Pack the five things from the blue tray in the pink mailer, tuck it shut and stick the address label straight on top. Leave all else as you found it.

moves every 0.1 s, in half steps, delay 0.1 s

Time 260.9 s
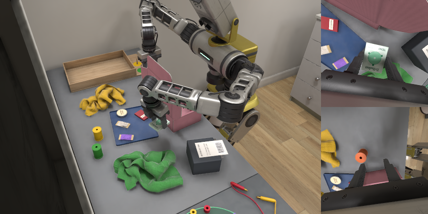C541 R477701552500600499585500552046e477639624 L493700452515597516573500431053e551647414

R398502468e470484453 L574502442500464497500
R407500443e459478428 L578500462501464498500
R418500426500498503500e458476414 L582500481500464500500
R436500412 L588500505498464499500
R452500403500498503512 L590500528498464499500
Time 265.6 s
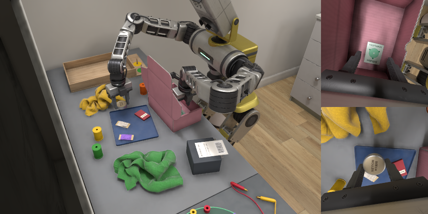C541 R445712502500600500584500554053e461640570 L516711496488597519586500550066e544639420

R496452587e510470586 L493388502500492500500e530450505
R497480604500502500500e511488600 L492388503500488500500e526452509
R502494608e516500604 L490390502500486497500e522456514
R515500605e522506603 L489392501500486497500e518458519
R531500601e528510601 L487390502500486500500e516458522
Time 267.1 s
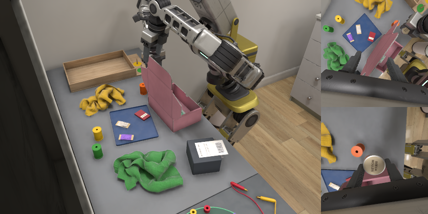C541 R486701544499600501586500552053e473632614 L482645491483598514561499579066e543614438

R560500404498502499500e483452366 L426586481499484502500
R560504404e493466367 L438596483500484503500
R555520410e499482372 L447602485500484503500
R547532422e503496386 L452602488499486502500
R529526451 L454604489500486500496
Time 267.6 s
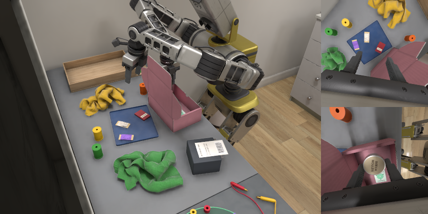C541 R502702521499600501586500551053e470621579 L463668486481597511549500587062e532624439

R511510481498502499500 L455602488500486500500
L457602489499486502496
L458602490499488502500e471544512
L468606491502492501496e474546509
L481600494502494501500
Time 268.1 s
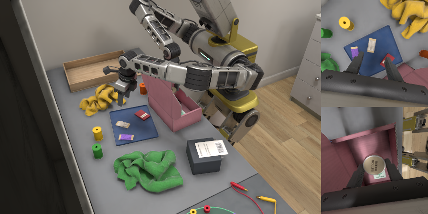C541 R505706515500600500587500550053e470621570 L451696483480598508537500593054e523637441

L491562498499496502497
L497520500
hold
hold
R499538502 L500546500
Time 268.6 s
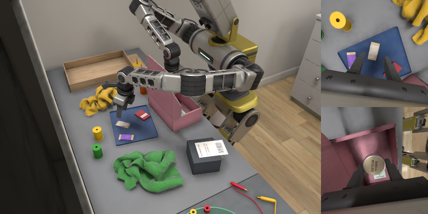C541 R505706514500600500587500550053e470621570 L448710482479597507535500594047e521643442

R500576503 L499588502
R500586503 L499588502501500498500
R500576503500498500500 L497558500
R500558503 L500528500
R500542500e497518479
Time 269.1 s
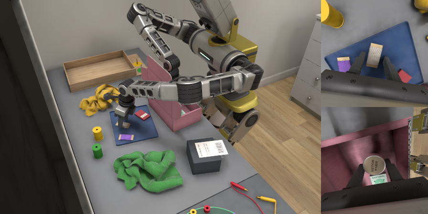C541 R505722515500600501586500550053e467629562 L448726482479598508535500594047e518652443

R502522501e501508487
Re500500497
hold
hold
R498498499500500500513 L500500500500500500497
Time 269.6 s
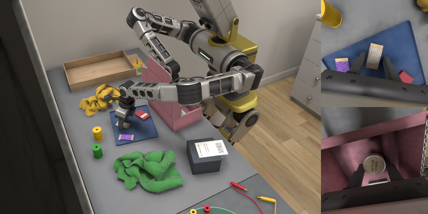C541 R506728515500600500586500551053e467631559 L448727482479598508535500594047e518652443

hold
R500500500 L500500500500500500497
hold
L500500500500500500497
hold
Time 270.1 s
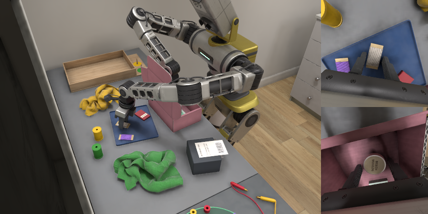C541 R505728515500600500586500551066e467631559 L448727482479598508535500594042e518652443

L500500500500500500497
hold
L500500500500500500497
hold
L500500500500500500497
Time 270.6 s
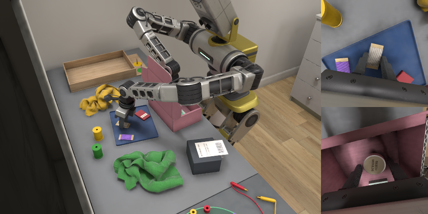C541 R505728515500600500586500551066e467631559 L448727482479598508535500594033e518652443

hold
R500492500 L500492500
R500454500 L500454500500502500500
R500412500 L500412500500506500500
R497394503 L503392503500506500500
R492398512 L507392504500508500500
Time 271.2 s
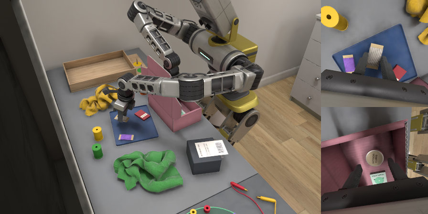C541 R505715515500600500586500550066e468626564 L448715482479597508537500593033e520647442

R477424538500498500500 L517394504500510500500
R459454568498496499500e502498613 L526396507500510500500
R447480586500494497500e502518632 L535398512500510500500
R443494591500494497500e508536634 L541400511500512500500
R443500591500494500500 L543402511500512500500
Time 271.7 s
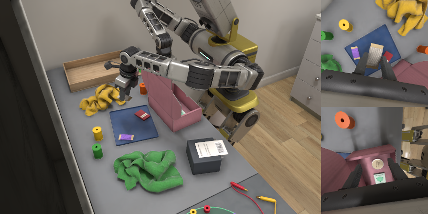C541 R496700531501600499585500553066e470623591 L455686484479597510545500589033e526634440

R438502589500494500500 L545404512501512498500e531450501
R428502580500492500500 L546404514500512497500e530454505
R418502567500492500500 L548404512498514499500e529460504
R405502539500492500500 L553408515500514500500
R396502510500492500500 L562416517500514500500
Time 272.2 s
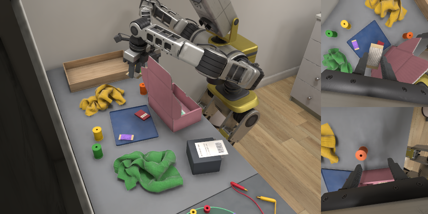C541 R477700551502600497581500559066e477638623 L467659488481597512556500583033e534621439

R396502479500494500500 L575428517501514498500
R406502453500494500500e464476437 L585442521501514498500
R425502427500492500500e457470415 L595462522500514500500
R448500410500492500497e458474405 L599484523498514499500
R483500398499492502500e463480402 L599512523500514497500
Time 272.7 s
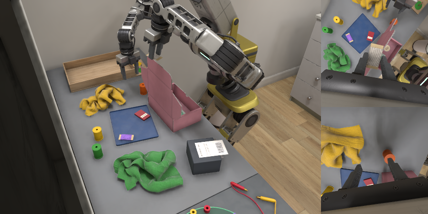C541 R453701540504600497577499564066e471637614 L490644493483597515567501575033e545613436

R511502393497492500497e473480403 L594538520501514498500
R535502395497494500500 L578564514501516498500
R550500400497494500497 L557586510501516498500
R556502405498494499500 L537602506501514498500e505532470
R555510410498494499497 L523606501500514500500e498532475
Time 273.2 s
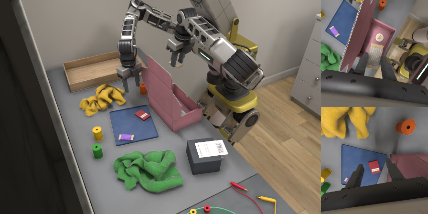C541 R460700513504600496572500569057e464632588 L511659498485597517576500565033e554617427

R546540429 L514608499500514500500e489536480
R532564451497496500500 L511608499501514498500
R515548476 L508608499500512500500
R505516491 L508606499500512500500
L510606498500510500500
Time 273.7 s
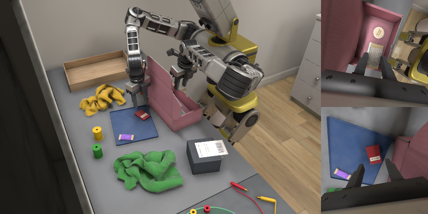C541 R469710499505600495570500572054e463635571 L515689497488598519584500555033e551627422

L507600498500508500500e474538496
L504562498
R499500502
L500500500
hold
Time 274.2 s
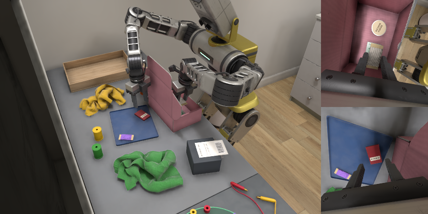C541 R469710499505600495570500572054e463635571 L516706497489597519586500550033e545635420

R500506500 L500504500
R503534500502500501500 L498532499
R504562501505502504500 L498564499
R504566501 L497572500
R504556501503500503500 L500562500
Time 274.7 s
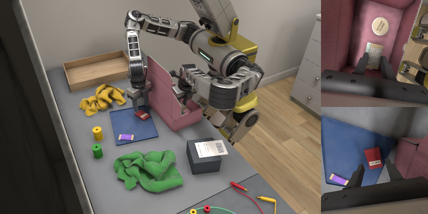C541 R469719499503600497570500571054e462638568 L516715497489598519586500550033e543639421

R502546501e499514483 L500548500
R500536500 L500536500500502500514
R500520500 L500518500
hold
hold
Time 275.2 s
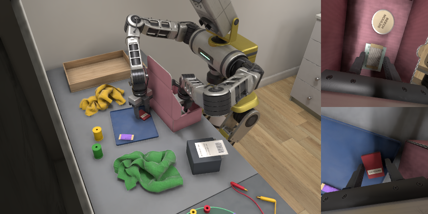C541 R470728499502600498570500571054e461642565 L516724497489598519587500550047e539646421

hold
hold
R498500499500500500491
R498498499500500500480
hold
hold
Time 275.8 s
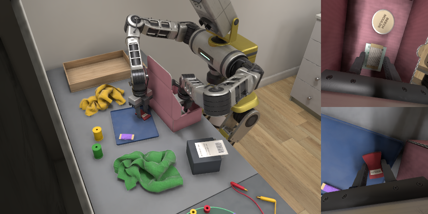C541 R470728499502600498570500571034e461642565 L516724497489598519587500550047e539646421

hold
R500492500 L500494500
R500454500 L500454500
R499416502500502500500 L500410500e530442499
R496398507500504500500 L500390500500498500500e538434499
R490404518500504500500 L498390499500496500500e538444502
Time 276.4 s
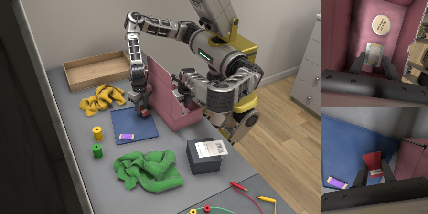C541 R469719499502600498571500571034e462638567 L515714497489598519587500550047e542640421

R473424543500504500500 L497392497500490497500e534450503
R459446565501504498500 L494390498498486496500e530452508
R449472580501506498500 L491390498498482496500e526454512
R445492585500506500500 L493390496498480496500e522456517
R447500589500506500500 L493392496497480495500e520456520
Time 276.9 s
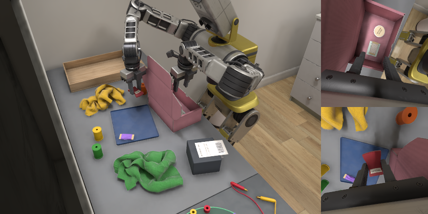C541 R461701512502600498574500568034e464631584 L514684496489598517581499559047e552625422

R454500593500506500500 L493392496497480495500e516456524
R473502596500506500500 L485392493497478495500e512460526
R493500597502506501500 L475396486497476495500e505462531
R524500592503506500500 L456410475495474496500
R552500580501506498500 L437426466495474496500
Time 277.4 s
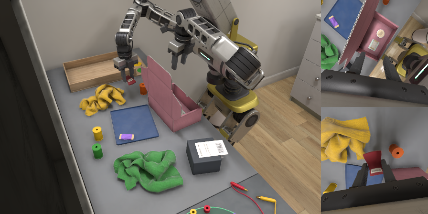C541 R452701538502600497577500563034e469635608 L511654494490599513567497574047e556614429

R577500561500508500500 L419456456497476495500
R590500543500508500500e537514556 L409486450497476495500
R596500514501506498500 L406516447495476496500
R598500487503506500500 L410538448495476496500
R589500458501508498500 L417560452497476497500
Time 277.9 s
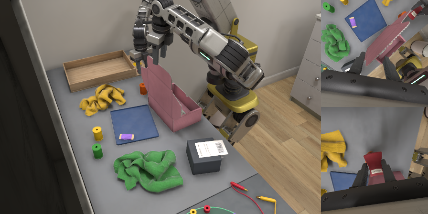C541 R472701552502600497581500558034e478640625 L490645483493599508548497588047e547613436

R579500436501508498500 L426576457497478497497e464528505
R569500420501506498500 L435588465497478497500e465530504
R562500413498504499500 L442594469497478497496
R557500409498506499500e483448374 L448598471497480497500
R555502410498506499500e492456372 L453598472497480497500
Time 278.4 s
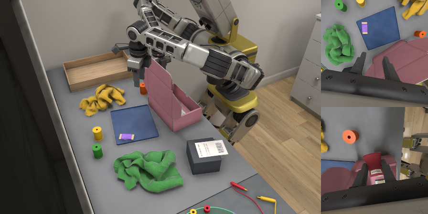C541 R493701535501600498584500554034e471627603 L471665472496600504528497596043e536621437

R551518414498504499500e496474377 L453596472497480497500
R543534429498504499500 L451596474497480497500
R525526456 L454598476497480497500
R510510482 L459600477497482497497
L469602484498488499500
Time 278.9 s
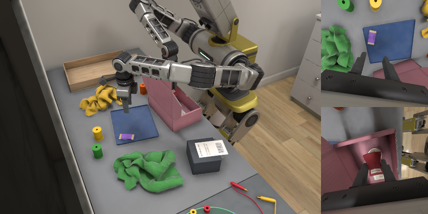C541 R504706517501600498587500550034e470621574 L458691465499600501510499600043e526634439

L481598489498492499500
L492562493
hold
hold
L500498500
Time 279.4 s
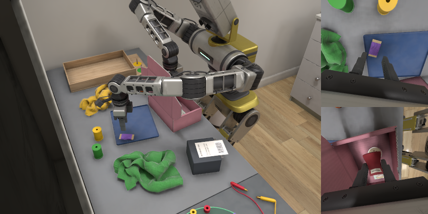C541 R505706516501600497587500550034e470621574 L453711462501600500503500600040e521644441

hold
hold
R500534500 L492534503500506500504
R500566500 L485566505500510500500
R500572503 L489568504500508500500
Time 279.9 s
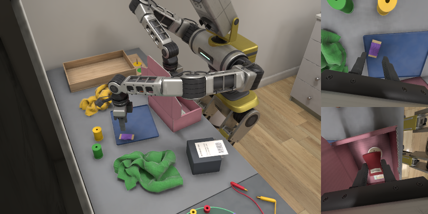C541 R505708516501600497587500550034e469622573 L452713462500600500504500600044e520646441

R500562503 L496548502
R502548501e495518475 L500538500
R500534500 L500536500
R500518500 L500522500
hold
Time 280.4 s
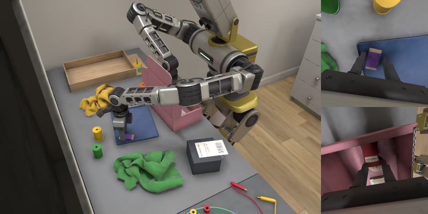C541 R505724516501600497587500550034e467628565 L451727463500600500508500600044e518654443

hold
R500502500500500500514 L500500500500500500497
hold
L500498500500500500497
hold
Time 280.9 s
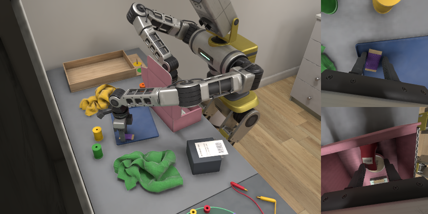C541 R505724516501600497587500550048e467629565 L451728463500600500508500600041e518655443

L500500500500500500497
hold
L500500500500500500497
hold
L500500500500500500497
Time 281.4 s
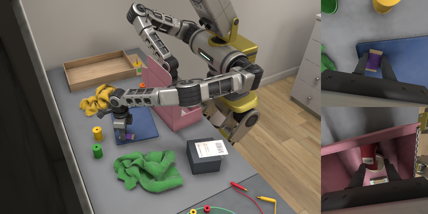C541 R505724516501600497587500550048e467629565 L451728463500600500508500600033e518654443

hold
R500494500 L500492500
R500456500 L500454500500504500500
R500416500 L500410500500508500500e507448501
R500396503 L503390503500510500500
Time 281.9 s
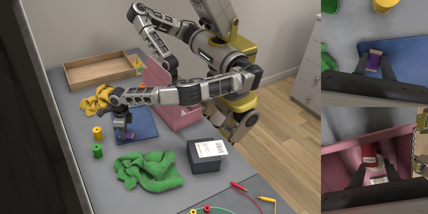C541 R505721516501600497587500550048e467627567 L451724463500600500509500600033e518652443

R496398507498500499500 L509390505500510500500
R479412527494500500500 L519394511501512498500
R464426551490500499500e513496622 L530396518501514498500
R452442567486500498500e516518643 L536400523500516500500
R447452573484500500500 L543404527500518500500
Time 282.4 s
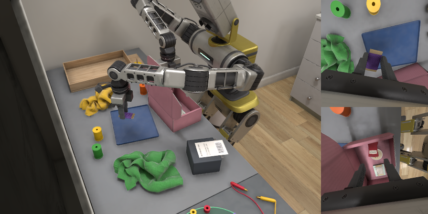C541 R500695522501600492587502550048e471620590 L455694465500600500520500598033e523636442

R443458572483500501500 L547406528498518499500
R435458566483500501500 L550406528498516499500
R426458555483500501500 L549406529501516498500
R417458544483502501500 L549408529501518498500
R407460531483502501500 L553412530500518500500
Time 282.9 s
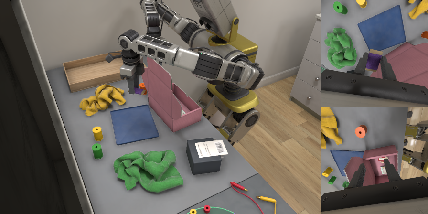C541 R484683540502597476587511549048e480636625 L468668473500600500535500594033e532623441

R402462518483500501500 L559416533500518500500
R400464506483500501500 L568426538501520498500e536460507
R398468499483502501500e497496495 L575438544501520498500
R398468496483502501500 L583456551498520499500
R403468496485500503500 L587476552498520499500
